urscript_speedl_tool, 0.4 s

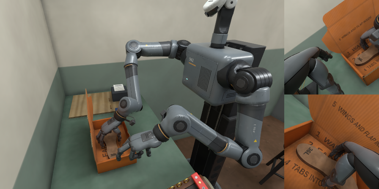R -154 604 587, 0 100 0, -95 0 -33, 71, tips 16 2 124, 27 89 125, 6 90 125, -13 41 60. L -21 491 411, -23 97 5, 95 21 24, 96, tips 16 13 122, 29 -105 124, 6 -107 124, -13 -40 67. Base. Camera 1495, 1 48 87, 100 -2 0

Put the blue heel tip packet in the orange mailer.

speedl(in_tool([0.000, -0.030, -0.205, 0.00, 0.00, 0.00]), a=5) # right
rq_move(46) # right
set_thumb([0.000, 0.006, 0.000]) # right
set_index([0.000, 0.000, 0.000]) # right
set_middle([0.000, 0.000, 0.000]) # right
set_ring([0.001, 0.000, 0.011]) # right
speedl(in_tool([0.000, 0.000, 0.000, 0.00, 0.00, 0.00]), a=5) # left
rq_move(1) # left
set_thumb([0.000, 0.000, 0.000]) # left
set_index([0.000, 0.000, 0.000]) # left
set_middle([0.000, 0.000, 0.000]) # left
set_ring([0.000, 0.000, 0.000]) # left
set_base([0.000, 0.000, 0.000])
